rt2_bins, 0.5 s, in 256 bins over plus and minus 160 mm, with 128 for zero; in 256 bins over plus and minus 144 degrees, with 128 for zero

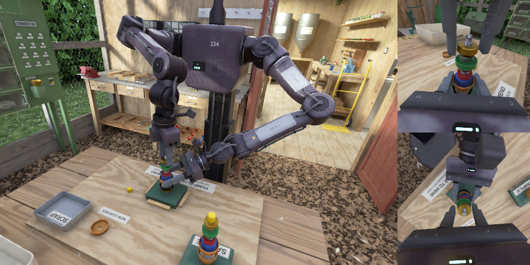R 514 56 170, 0 0 -100, 49 87 0, 40. L 517 54 90, 67 -66 -35, -70 -71 1, 48. Base. Camera 948 387 540, -80 -40 -45, -47 88 5

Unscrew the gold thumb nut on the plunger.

0 128 128 128 128 128 75 163 128 128 128 128 128 128 160 128 128 128
